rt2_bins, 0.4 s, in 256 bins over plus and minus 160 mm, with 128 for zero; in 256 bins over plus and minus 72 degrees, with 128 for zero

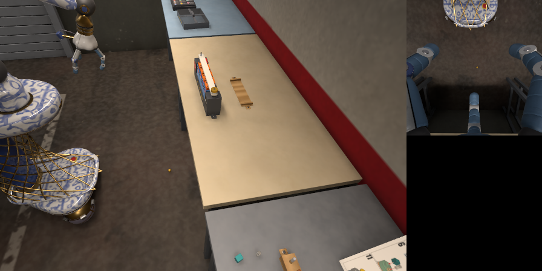R 413 34 1024, -30 0 -96, 47 87 -14, 111, tips 0 -64 147, 55 31 147, -55 32 146. Base. Camera 728 -962 1607, 15 64 -75, 98 -19 3

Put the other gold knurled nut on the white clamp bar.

0 128 128 98 128 128 128 56 128 128 128 128 128 128 128 128 128 128 128 128
